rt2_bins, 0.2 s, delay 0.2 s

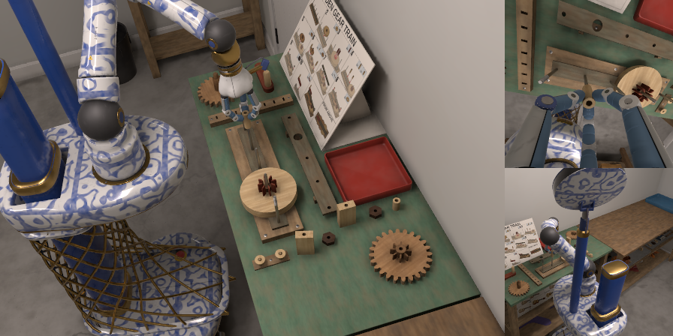R 413 42 1005, 9 -6 -99, -8 -100 5, 13, tips 0 -15 146, 13 7 145, -13 7 146. Base. Camera 488 -1097 2092, -5 66 -75, 99 -8 -13

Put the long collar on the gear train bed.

0 127 128 122 129 127 128 255 128 128 128 128 128 128 128 128 128 128 128 128
